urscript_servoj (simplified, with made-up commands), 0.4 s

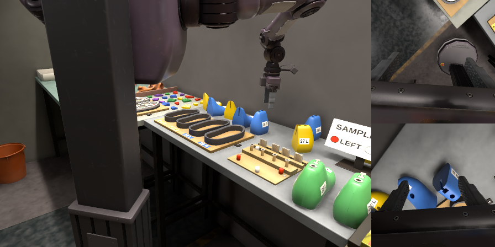R joints 100 50 -125 72 -66 14 13, 546 -406 127, 0 0 -100, -99 -17 0, 83. L joints 143 52 -142 98 -80 29 124, 482 357 329, 0 0 -100, 0 -100 0, 110. Torso joints 871. Base. Camera -569 -302 430, 91 22 -35, 23 -97 0
right: servoj([1.7524, 0.8813, -2.1771, 1.2595, -1.1496, 0.2446, 0.2305])
right: rq_move(63)
left: servoj([2.4954, 0.8989, -2.4707, 1.7046, -1.3990, 0.5001, 2.1705])
left: rq_move(0)
set_torso([0.871])
set_base([0.000, 0.000, 0.0000])

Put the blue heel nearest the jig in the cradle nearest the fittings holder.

right: servoj([1.7506, 0.9347, -2.1498, 1.3877, -1.1546, 0.1789, -0.3455])
right: rq_move(70)
left: servoj([2.4861, 0.9022, -2.4724, 1.7082, -1.3883, 0.4919, 2.1757])
set_torso([0.876])
set_base([0.000, 0.000, -0.0002])
